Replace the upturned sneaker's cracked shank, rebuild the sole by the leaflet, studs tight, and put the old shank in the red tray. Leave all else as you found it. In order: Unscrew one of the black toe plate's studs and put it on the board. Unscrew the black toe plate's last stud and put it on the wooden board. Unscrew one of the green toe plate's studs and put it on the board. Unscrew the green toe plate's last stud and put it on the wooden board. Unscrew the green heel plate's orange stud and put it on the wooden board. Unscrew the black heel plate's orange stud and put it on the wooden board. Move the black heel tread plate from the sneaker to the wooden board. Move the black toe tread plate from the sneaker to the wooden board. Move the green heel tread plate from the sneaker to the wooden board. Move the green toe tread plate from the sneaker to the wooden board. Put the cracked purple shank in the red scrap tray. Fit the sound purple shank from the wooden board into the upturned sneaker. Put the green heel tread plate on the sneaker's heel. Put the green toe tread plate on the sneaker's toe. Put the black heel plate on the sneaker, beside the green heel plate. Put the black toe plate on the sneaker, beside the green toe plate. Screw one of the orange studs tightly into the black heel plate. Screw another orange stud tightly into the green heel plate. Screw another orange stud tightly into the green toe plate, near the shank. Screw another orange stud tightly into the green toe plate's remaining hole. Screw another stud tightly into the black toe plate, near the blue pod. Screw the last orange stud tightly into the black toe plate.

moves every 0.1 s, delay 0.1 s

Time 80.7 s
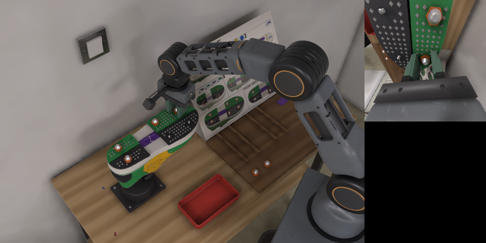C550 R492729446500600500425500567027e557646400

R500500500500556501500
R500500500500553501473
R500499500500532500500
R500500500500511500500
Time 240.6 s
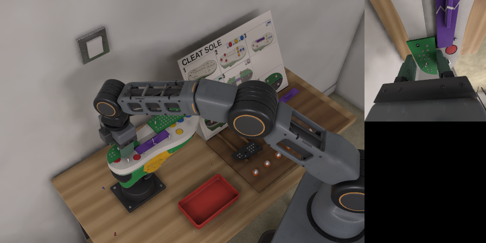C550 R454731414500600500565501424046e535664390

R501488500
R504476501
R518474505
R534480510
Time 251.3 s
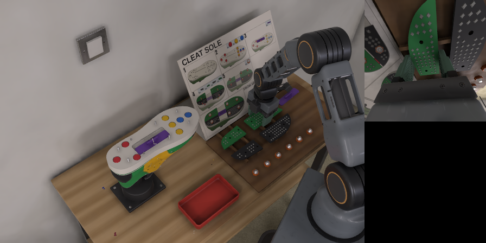C550 R564777479500600500563500422055e579658431

hold
hold
hold
hold
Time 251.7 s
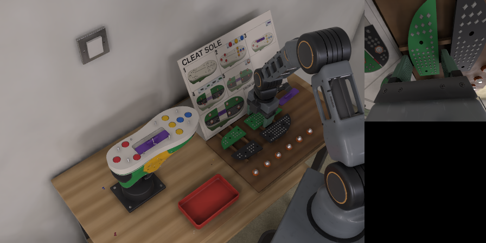C550 R564777479500600500564500423065e579658431

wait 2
R500488500
R498475499500500500497
R491464494
R483458488
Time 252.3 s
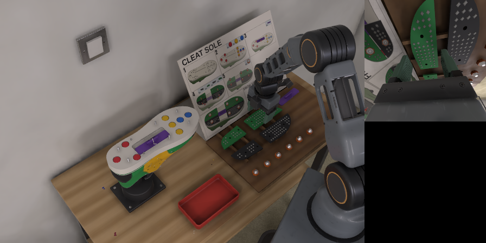C550 R563770478500600500564500423065e580655428

R475455481
R468453477499500500488
R465451475
R465452475500500500493
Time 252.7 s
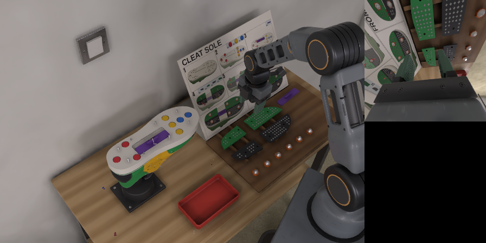C550 R551749470500600500564500423051e579643415

R463454474
R460457472499500501494
R457462470
R454467468499500500495
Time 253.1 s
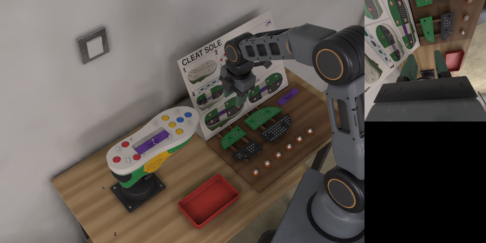C550 R534729458500600500563500423040e578636401

R451475466
R449481465499500500494
R447488464
R446495463500500501495
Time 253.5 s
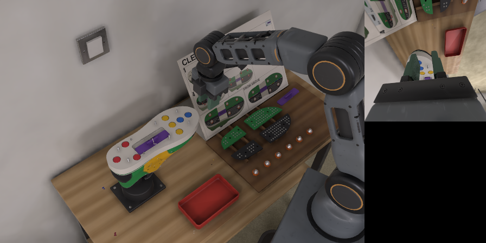C550 R513719444500600500563500423029e573635394

R446499462
R446500463499500500496
R447501464
R452502467
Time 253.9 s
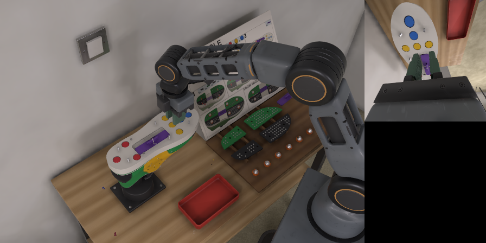C550 R489718428501600500563499423020e562639391

R466506476500500501500
R480511486
R491509494
R496503498500500501497
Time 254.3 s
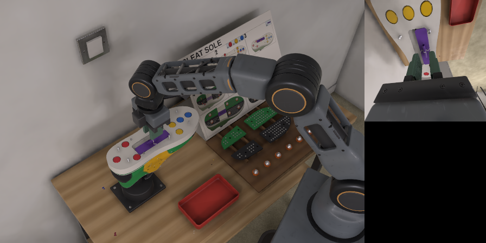C550 R476721418501600500563500423020e552645389

R499500500
hold
hold
hold
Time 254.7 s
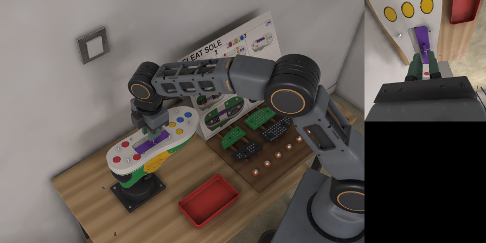C550 R476721418500600500563500423017e552645389

hold
R500507500
R500515500
R500519500
R500518500
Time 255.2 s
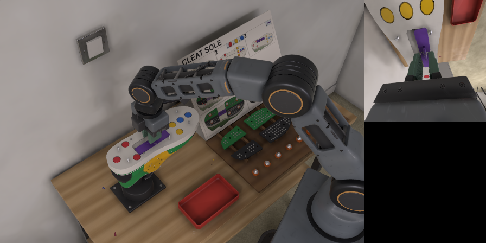C550 R476725418500600500563500423017e551646390

R500513501
R500508500
R500504500
hold
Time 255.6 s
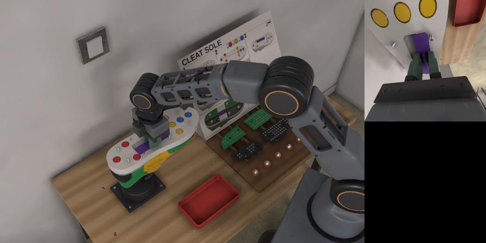C550 R476730418500600500563500423017e549647390

hold
R500502500500500500483
hold
hold
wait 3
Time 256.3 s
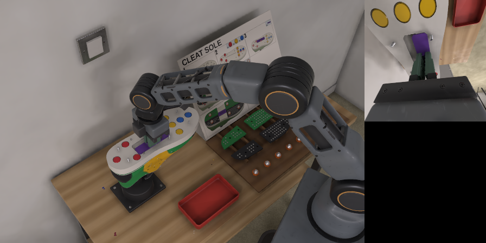C550 R476730418500600500563500423004e549647390

hold
hold
R500491500
R503480499
R515476493
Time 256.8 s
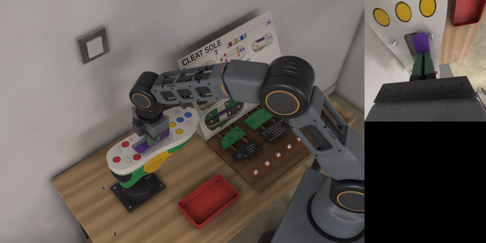C550 R476728418500600500563500423004e550647390

R529480486
R542489480
R550499477499500499500
R551512476
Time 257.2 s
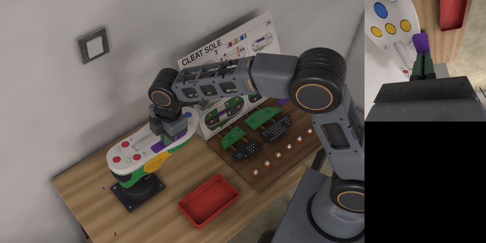C550 R490721411499600500563501423004e561638385

R548525478
R538539482
R528550487
R519556492
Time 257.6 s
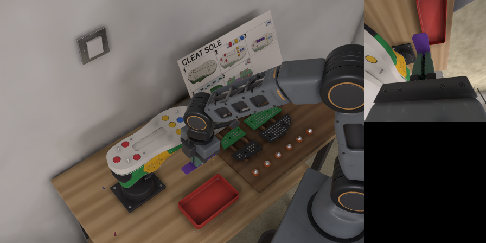C550 R509734402500600500563500423004e573632380

R513558494
R510555495
R508551496
R506539498
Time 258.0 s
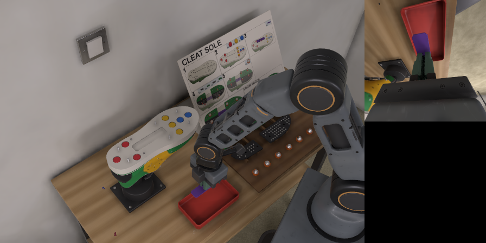C550 R515759399500600499563499423004e562637384

R503526499
R501512500
R500503500
hold
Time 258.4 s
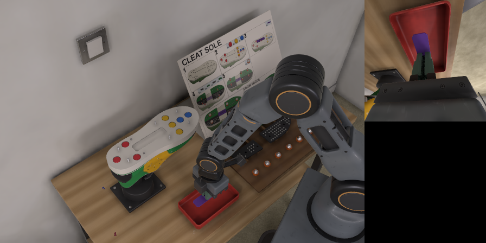C550 R516769399500600500563500423004e553643387

R500500500
R500502500
R500509499500501500500
R500517498500502500500
R500522498
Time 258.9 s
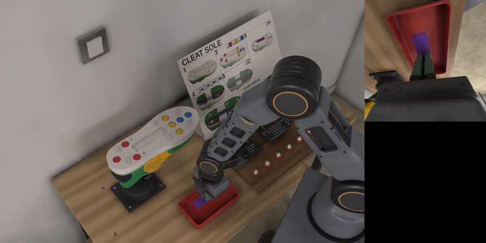C550 R516772399500600500563500422004e552644387

R500521500
R500516500
R501510500
R501504500
